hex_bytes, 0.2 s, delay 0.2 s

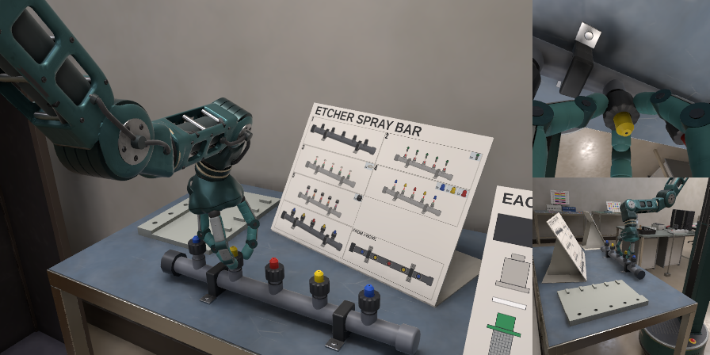R -86 469 823, 20 97 -15, 80 -25 -55, 25, tips 0 -22 151, 18 10 153, -17 10 153. Base. Camera 556, -2 37 93, 100 6 0

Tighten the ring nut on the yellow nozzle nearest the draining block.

8068048037EE6ADD46F018008008007EA7F37E17F180F8087FC800803
